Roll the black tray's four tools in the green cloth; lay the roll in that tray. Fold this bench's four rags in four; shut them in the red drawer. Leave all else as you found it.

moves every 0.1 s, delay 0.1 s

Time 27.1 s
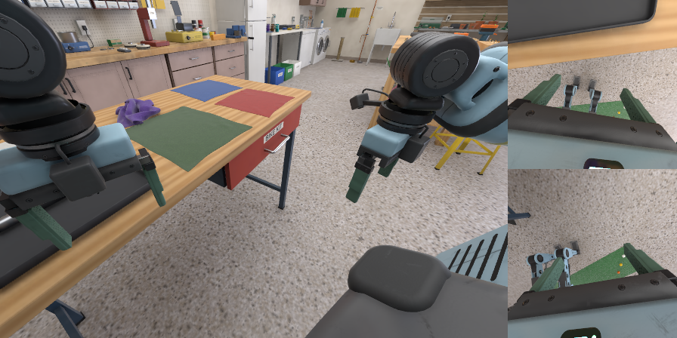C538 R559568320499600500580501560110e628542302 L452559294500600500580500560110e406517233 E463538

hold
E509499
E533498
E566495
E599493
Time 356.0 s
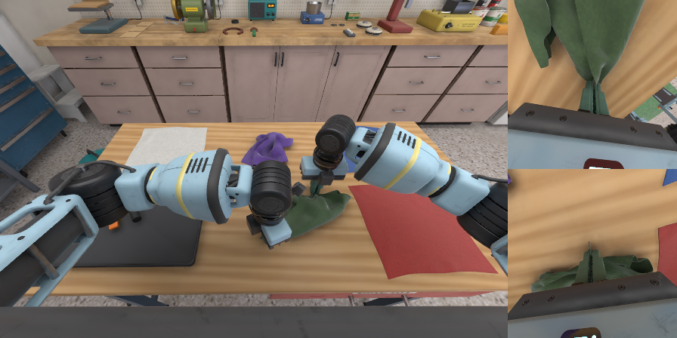C548 R546624335500600500600500499004e606573286 L509623300500600500540500409002e432572299 E500549

hold
hold
R500503500
hold
hold
hold
R500504499
hold
hold
hold
hold
hold
hold
R500503500
hold
hold
R500504499
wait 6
R500503500
hold
R500504500
hold
hold
R500501499500501500500 L500497501
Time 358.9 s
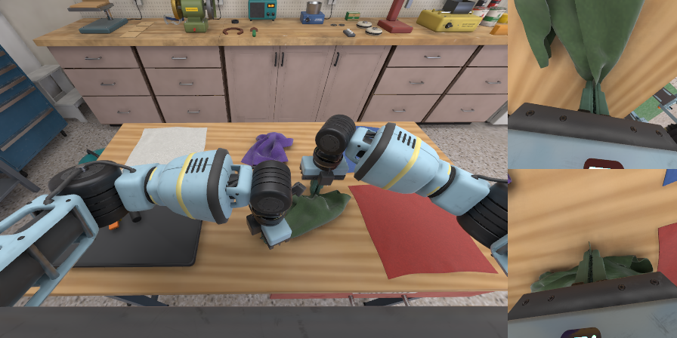C548 R546624335500600500600500499004e606573286 L509623300500600500540500409002e432572299 E500549

R500497499500502500500 L499494502500501500500
R500492499500503500500 L498491503
R500487499500504500500 L497489503500502500500
R501485499500506500500 L496487503
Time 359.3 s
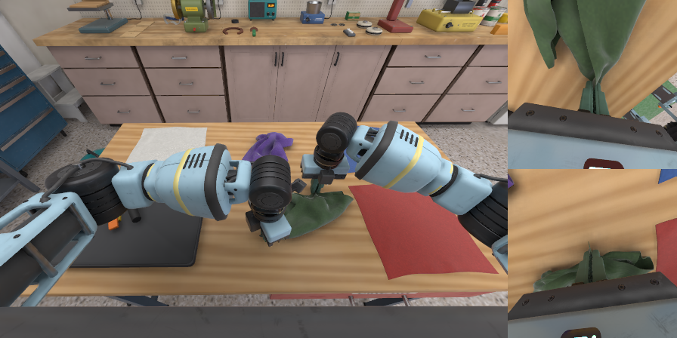C548 R546620335500600500600500494004e606572286 L508618301500600500538500408002e431570299 E500549

R500484498500507500500 L496485503500503501500
R500483498499507500500 L495484504500503501500
R500482498499508500500 L495484504500503500500
R500481498500509500500 L494484505500503500500
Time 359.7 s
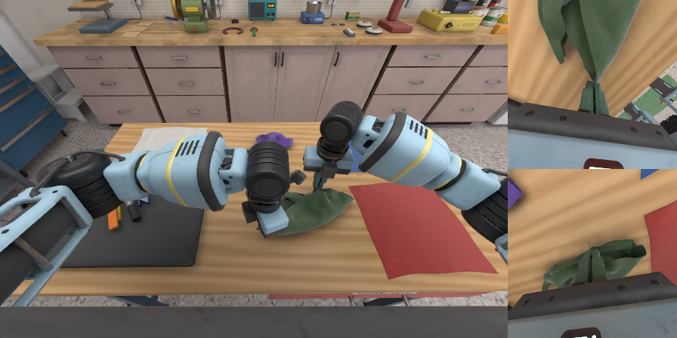C548 R546614334500600499599500484004e606570287 L506612302500600500535500406002e429566300 E500549

R499481497501509500500 L494483505500503500500
R499481497501510501500e505487501 L493482505501504499500
R499481497502512502500e509482500 L492481506503505498500
R499479496504514503500e510485498 L491479507504506498500
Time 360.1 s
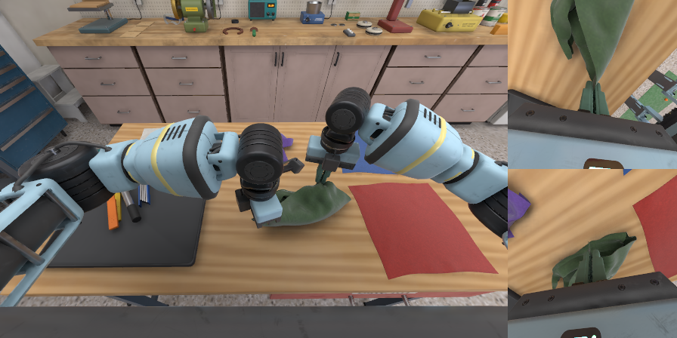C548 R546605333499600502595502469004e608565287 L503604305502600502530502404002e426562301 E500549

R499479495504515504500 L489479508505506497500
R498477496505516505500 L489477509506506497500
R498477496505517505500 L488478509506506497500
R498476496506518506500 L488476510507507496500
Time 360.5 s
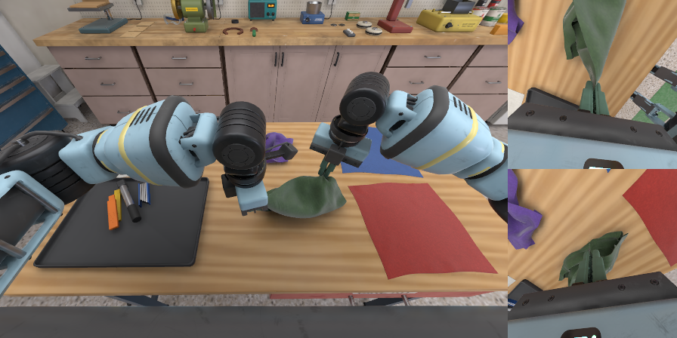C548 R545594330492599511582512445004e612562286 L497594309507599511520510402002e419557301 E500549

R498476496506517507500 L488476510508507496500
R498475496506517507500 L488475511508506497500
R498475497505516507500 L489475511508505498500e483484497
R498475498505515507500 L490475510508504498500
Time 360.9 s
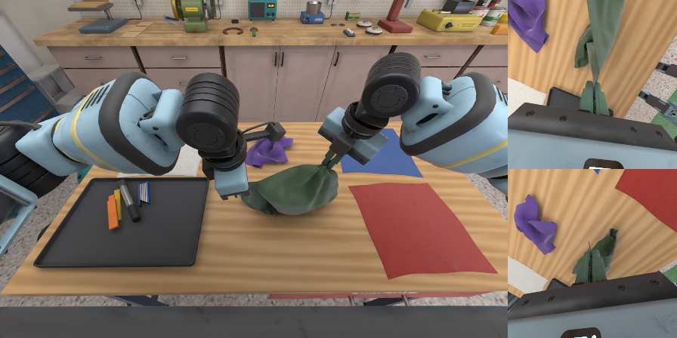C548 R544584329486597522564526428004e615560284 L493583313513597522512521403002e412551299 E500549

R499476498505515507500 L490475510508503498500
R499474499506514507500 L490474511508503497500
R498473500506514507500e504489499 L491474512509503497500
R497472500506514508500 L491473513510503498500
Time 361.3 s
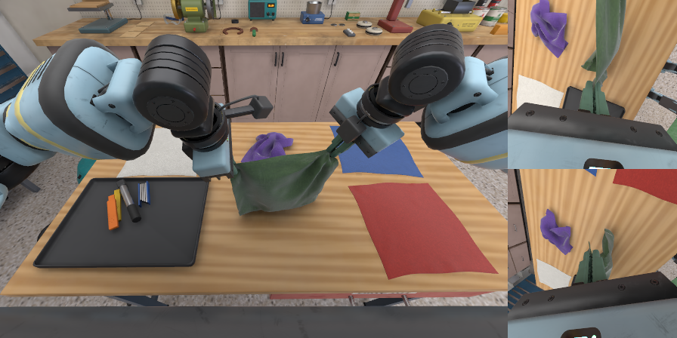C548 R544574328482593532547537420004e617557283 L489573317518593532509531405002e406546297 E500549

R498472500507514508500 L490471513511503498500
R499472500508513508500 L490471513511503498500
R499471500507512509500 L491472512510502498500
R500472501507511508500 L492473511510501499500
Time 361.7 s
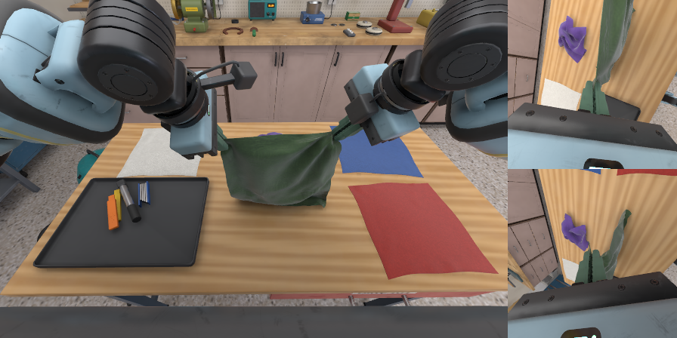C548 R542561328477586545525550417004e618553283 L485560323522586545507545411002e401541295 E500549

R500474501507511507500 L493473511510501499500
R500476502506510506500 L495475510509500499500
R501477502506508505500 L496476509508499499500
R501477502506507504500 L497477508508499500500
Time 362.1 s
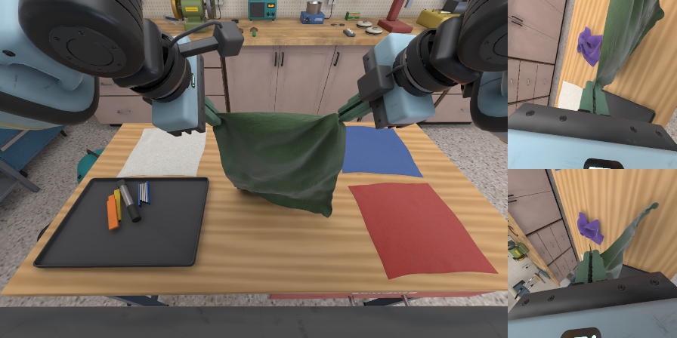C548 R542550328476579556508559420004e618550283 L483549327524579556507556418002e399536294 E500549

R501476502506507504500 L498476507508499500500
R501476503506507504500 L498476507508499500500e500487498
R501478503506506503500 L498477507508499500500e498486497
R502479503506506503500 L498479507507499500500
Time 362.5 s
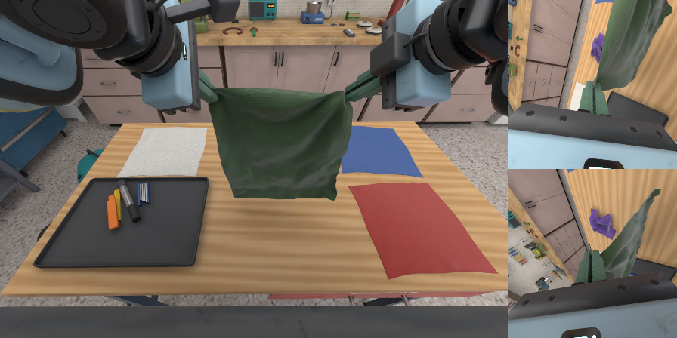C548 R542540329477572565497567425004e617546285 L483539330523572565507566425002e399531293 E500549

R502483503505505503500 L498482506506499500500
R502487503504503502500e501492499 L499486504504499499500
R502490502503502501500 L499490502503499499500
R502495501 L499495501502499500500
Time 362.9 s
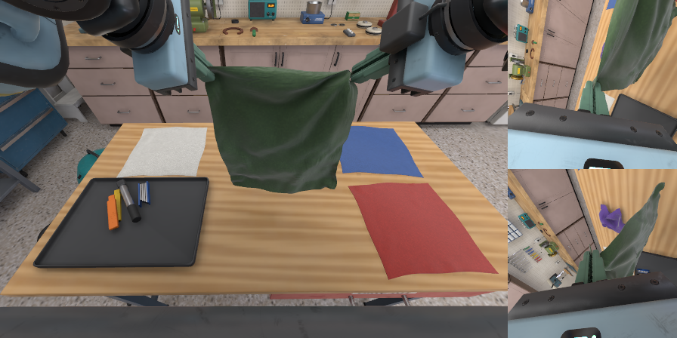C548 R542534330477567571490571430004e616543285 L482533332523567570509571430002e399528293 E500549

R501499501500501499500
hold
hold
hold
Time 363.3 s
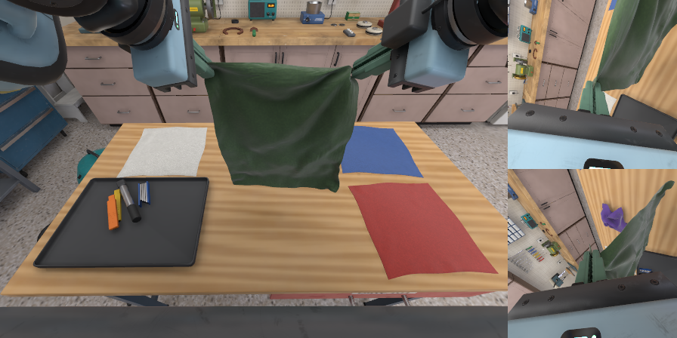C548 R542533330477567571490571430004e616543285 L482532332523567571509571430002e400528293 E500549

hold
hold
hold
hold
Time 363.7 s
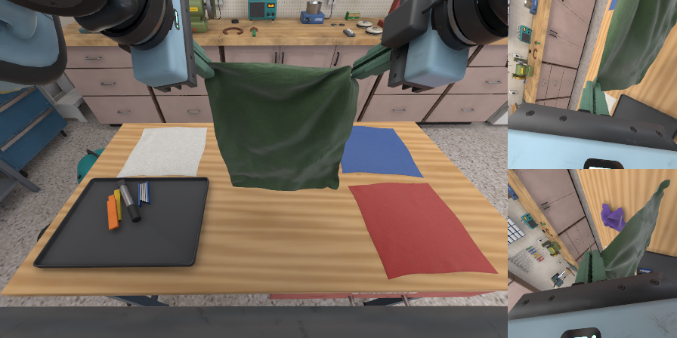C548 R542533330477567571490571430004e616543285 L482532332523567571509571430002e400528293 E500549

hold
hold
hold
hold
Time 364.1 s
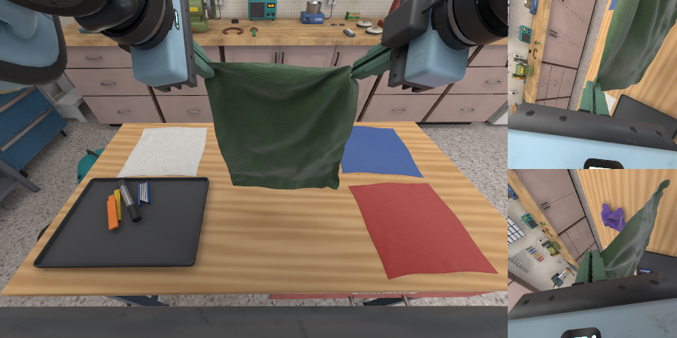C548 R542533330477567571490571430004e616543285 L482532332523567571509571430002e400528293 E500549

hold
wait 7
R502502510499500499500 L499502510499500500500
R502504521498500498500 L499504520498500500500
R502507529497501498500 L500506528497499500500
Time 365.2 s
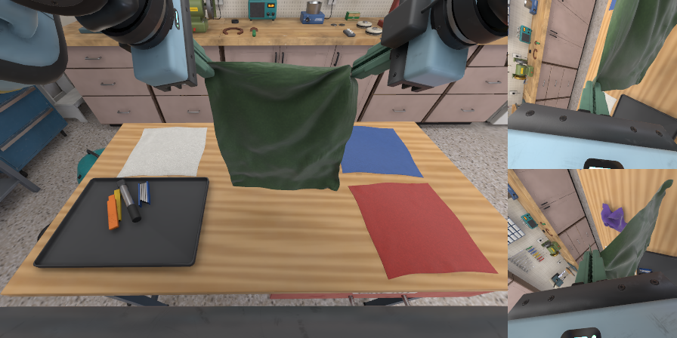C548 R542533333477567571490571430004e615543286 L482533335523567570508571430002e400529293 E500549

R501508532497501498500 L499508531497499501500
R501510532496500498500 L499510532496500501500
R501511531495500498500 L500511531496500501500
R501513530495500498500 L500513529495500501500
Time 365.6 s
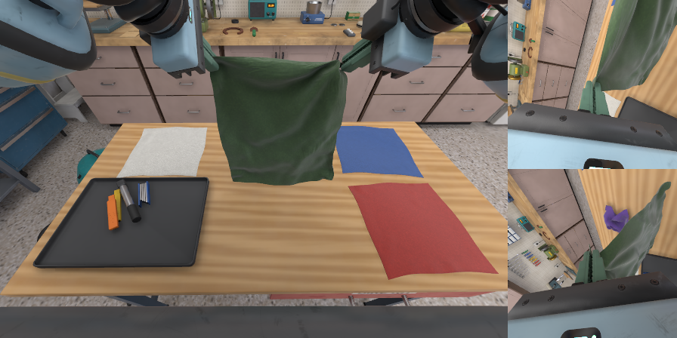C548 R541537347479572566491566426004e611545289 L483536349522572566508566426002e403531295 E500549

R501514527495500498500 L499514526495500501500
R501515520495500498500 L500515519495499501500
R501516512495500498500 L500516512495499501500
R501518501495500497500 L500519500495500501500
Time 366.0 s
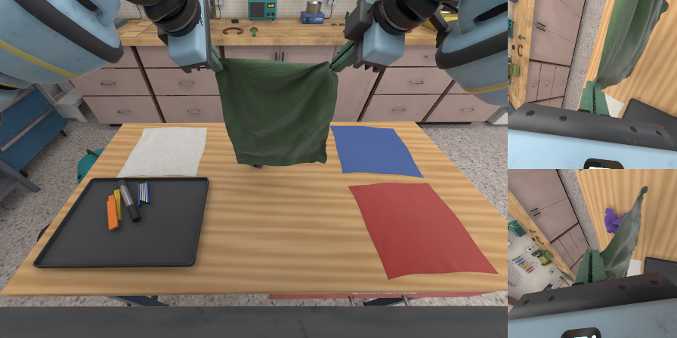C548 R541542356480576562492561421004e607546291 L483541357521576562507562422002e407533297 E500549

R501520490495499497500e504504497 L499521489494500502500
R500523480495497496500e509506494 L499524480494500502500
R501525474495497496500 L500525474494500502500
R501526473494497496500 L500525472493500502500
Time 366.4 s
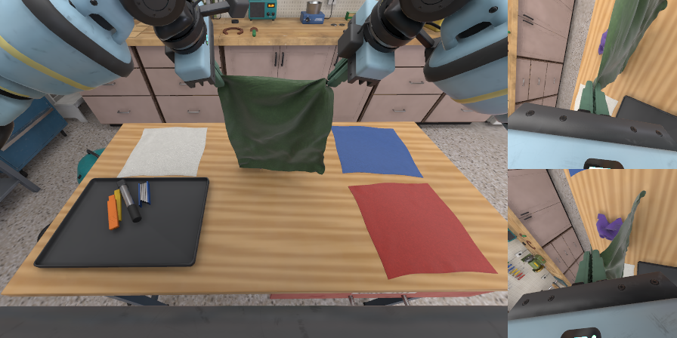C548 R541552349482582555497555417004e610549290 L483552350519582555505555417002e405537297 E500549

R501522475494497496500 L499522474493500502500e494505498
R500522475494498496500 L499522475493500502500
R500523475494498496500 L499521474493500502500
R500522475493497496500 L499521474493500502500
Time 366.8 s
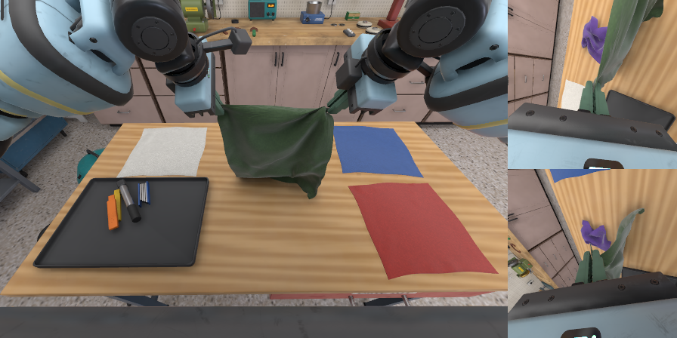C548 R541560339484586549502549413004e612553287 L482560340517586548504548412002e403540296 E500549

R501522475493497496500 L500521476493500502500
R500523476493497496500e505506495 L500522477493500502500
R500523477493498496500e507499495 L500522476493500502500
R500523477493498497500e508495494 L499523476493500502500
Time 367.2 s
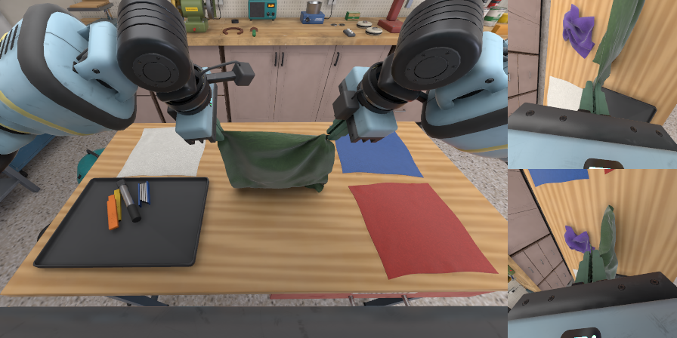C548 R541570329487591539508541409004e614555286 L483569330514591539503539408002e402544296 E500549

R500523477493497497500e506501495 L499524476492500503500
R500522477493497497500e503506497 L500523477492500502500
R500524477493497497500e502509497 L500524477493500502500
R500524478493498497500 L499523478493501502500
